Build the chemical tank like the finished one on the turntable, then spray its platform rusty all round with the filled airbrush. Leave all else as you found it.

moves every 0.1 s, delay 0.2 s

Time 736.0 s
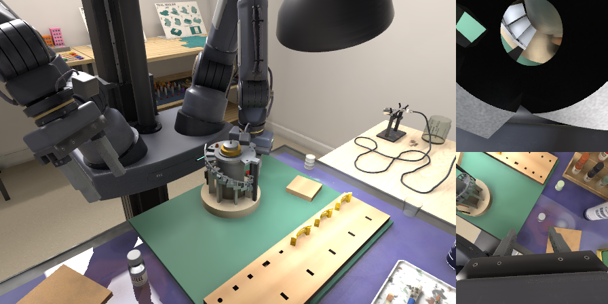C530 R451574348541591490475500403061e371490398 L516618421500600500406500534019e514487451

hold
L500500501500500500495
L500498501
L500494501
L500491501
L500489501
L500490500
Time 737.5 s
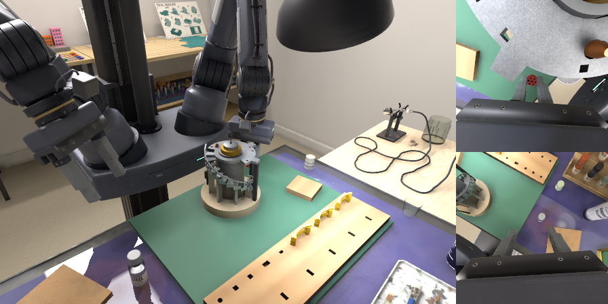C530 R451574347541591490475500403061e371490398 L516606420500600500406500534018e513482464

L490437483
L483447470
L478458459
L474469453
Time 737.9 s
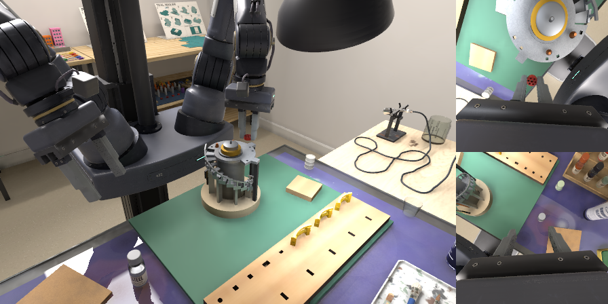C530 R451574348541591490475500403061e371490398 L512582413500600500406500534018e510480479

L475478454
L483493470
L492504485e492501483
L498508497
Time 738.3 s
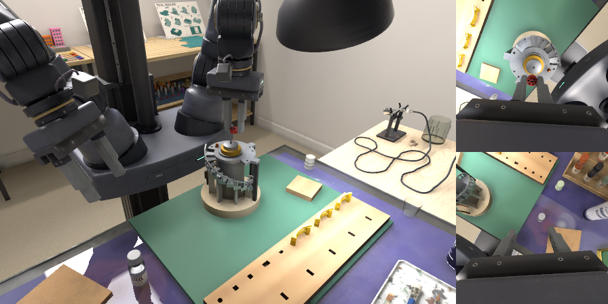C530 R451574347541591490475500403061e371490398 L503573396500600501406500534018e507480467

L500506500
hold
L500501502
hold
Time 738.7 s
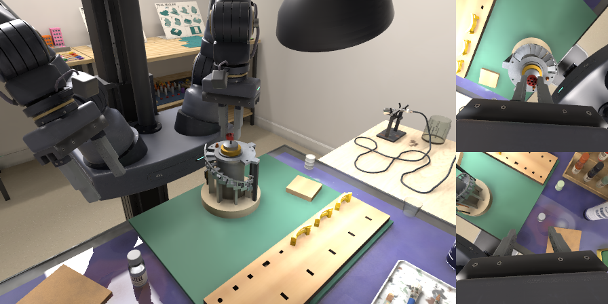C530 R451574348541591490475500403061e371490398 L502575395500600500406500534018e506481464

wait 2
L500501501
L500502501
L500503501
L500504501499500500500
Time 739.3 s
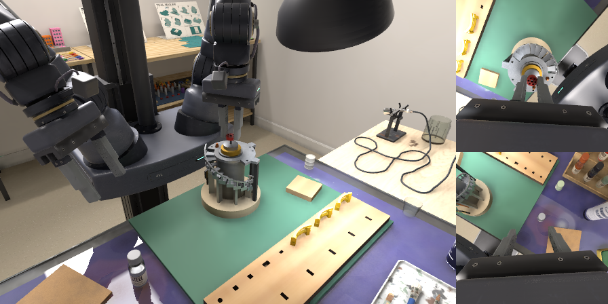C530 R451574348541591490475500403061e371490398 L502576395500600500406500534018e506481464

L500505501
L500505502
L500504501
L500503501
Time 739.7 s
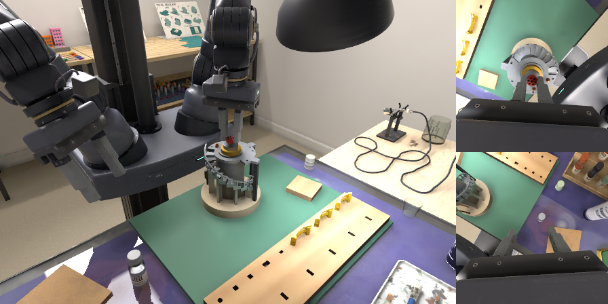C530 R451574348541591490475500403061e371490398 L502578395500600500406500534018e506481464

L500504501
L500505501
L500506502
L500507502
hold
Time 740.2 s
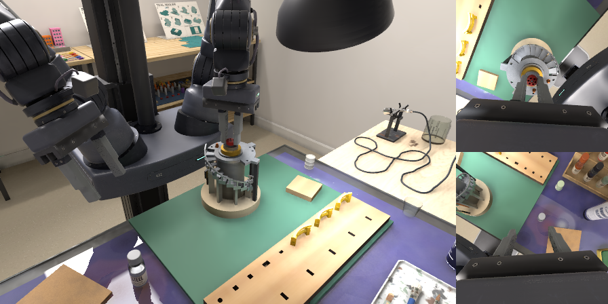C530 R451574348541591490475500403061e371490398 L502579395500600499406500534018e506481463

hold
L500503501
L500500501
hold
hold
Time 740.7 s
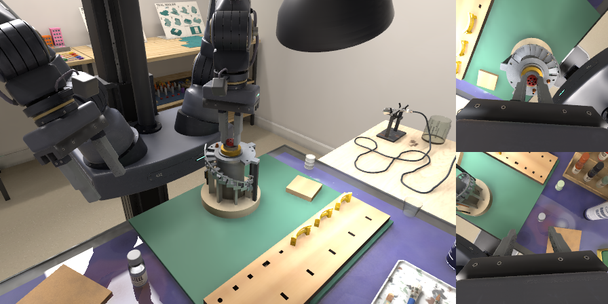C530 R451574348541591490475500403061e371490398 L502579395500600500406500534018e506481463

hold
L500500502500500500510
hold
hold
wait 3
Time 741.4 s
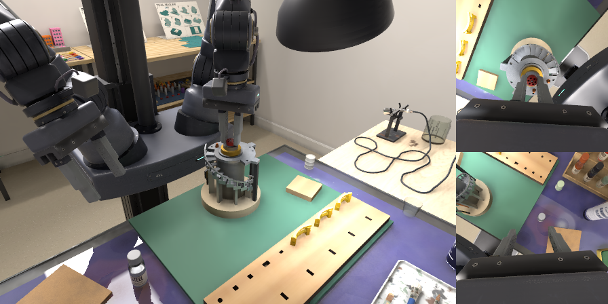C530 R451574348541591490475500403061e371490398 L502579395500600500406500534028e506481463

L500495501
L500487500
L505484495499502500500
L514487486497505501500
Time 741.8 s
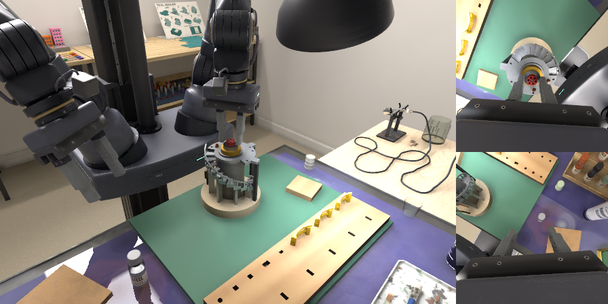C530 R451574347541591490475500403061e371490398 L502577395500600500406500534028e506481464

L524498475495510502489
L533512464493514503500
L539524458493517504500
L541530458493517504500
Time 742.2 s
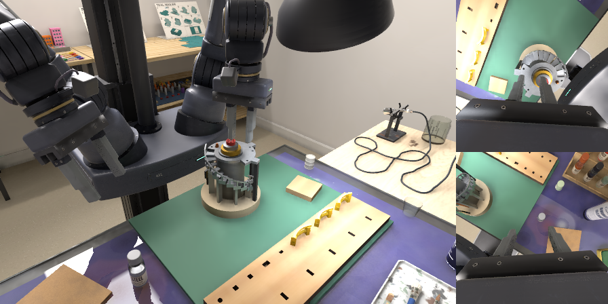C530 R451574348541591490475500403061e371490398 L511576386497600494411500545021e510483459

L538534460492517504500
L536538462492516505500
L533539465494514505500
L531539467495513504500
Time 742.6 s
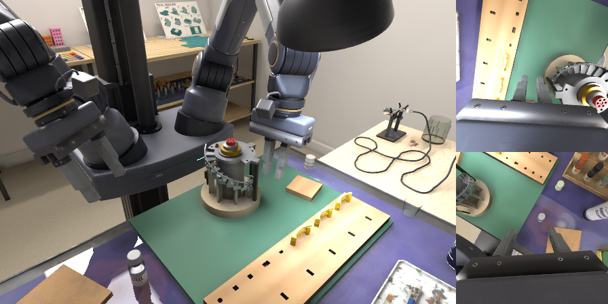C530 R451574347541591490475500403061e370490399 L527589369488598486424500565017e522493444

L523534475495510503500
L513527486497506502500
L504515496
L501506499
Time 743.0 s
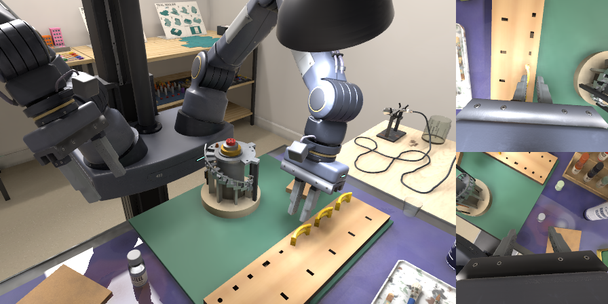C530 R451574347541591490475500403061e370490399 L536603358481597484434500575017e532506434

L500501501499500500500
L500500501
hold
L500502501
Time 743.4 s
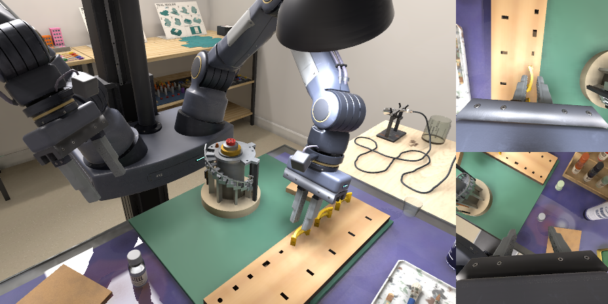C530 R451574348541591490475500403061e370490399 L537605358480597483435500576017e533507433

L500506501
L500510501
L500511501
L500509501
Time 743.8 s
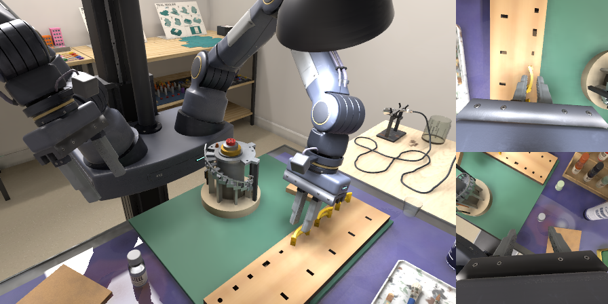C530 R451574348541591490475500403061e370490399 L537608358480597483435500576017e533508432

hold
hold
hold
L500499501500500500489
